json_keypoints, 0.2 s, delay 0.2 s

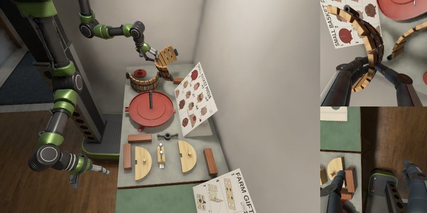R 213 -617 183, 7 -4 -100, -97 -25 -5, 126, tips 0 -75 146, 12 74 147, -12 74 147. L 459 143 261, 68 -1 -73, -71 18 -67, 5, tips 0 10 144, 12 -13 147, -12 -12 147. Base. Camera 520 -830 950, -2 63 -78, 100 4 1
{"right": {"points": [205.3, -612.4, 303.0, 283.9, -599.0, 187.4, 142.7, -635.5, 179.4], "thumb": [0.0, -74.8, 145.6], "index": [11.5, 73.6, 146.7], "middle": [-11.5, 73.6, 146.7]}, "left": {"points": [376.4, 144.5, 348.6, 449.5, 145.2, 252.6, 467.6, 140.5, 269.7], "thumb": [0.0, 9.9, 143.5], "index": [11.5, -12.8, 147.1], "middle": [-11.5, -12.4, 146.9]}, "base": [0.0, 0.0, 0.000]}

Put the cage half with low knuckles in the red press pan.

{"right": {"points": [205.2, -612.4, 303.0, 283.9, -599.1, 187.4, 142.7, -635.6, 179.3]}, "left": {"points": [379.4, 128.5, 351.7, 446.5, 115.8, 252.5, 458.0, 103.9, 263.8], "thumb": [0.0, -16.2, 128.5], "index": [11.5, 16.0, 130.2], "middle": [-11.5, 15.1, 131.3]}}
